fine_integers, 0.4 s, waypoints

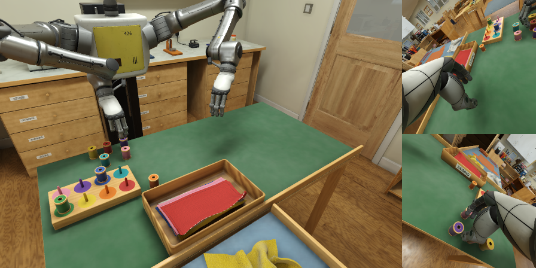R 455 -137 844, 1 0 -100, 100 0 1, 44, tips 14 21 134, 26 80 135, 6 80 135, -11 43 71. L 628 218 936, 0 0 -100, -64 77 0, 50, tips 13 -18 134, 25 -84 135, 7 -83 135, -11 -84 131. Base. Camera 1289 -302 1360, -69 47 -55, 54 84 4
45450,-13659,84421,22224,22170,99,4355,1366,2063,13404,2586,8040,13532,647,8036,13535,-1071,4348,7085,62826,21751,93637,-10718,29514,-10,4974,1320,-1778,13401,2478,-8409,13522,670,-8336,13527,-1125,-8393,13132,0,0,0

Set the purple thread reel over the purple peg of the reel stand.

44754,-13185,82914,22221,22194,85,4348,1307,2025,13422,2587,8031,13533,644,8031,13533,-1069,4347,7095,62818,21729,93647,-10717,29519,-18,4964,1305,-1790,13400,2488,-8422,13516,663,-8392,13528,-1120,-8451,13181,-10,-4,2
